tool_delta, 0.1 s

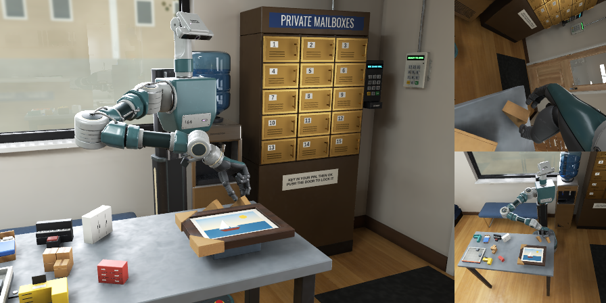R 41 427 1208, 41 87 -28, 58 0 82, 43, tips 15 18 124, 24 75 125, 6 76 125, -10 40 66, -21 39 60. Base. Camera 479, 0 23 97, 100 0 0

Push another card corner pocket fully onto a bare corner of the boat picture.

R506500522500499500492t500504500i500495500m500495500r500500500l500500499 B500500500
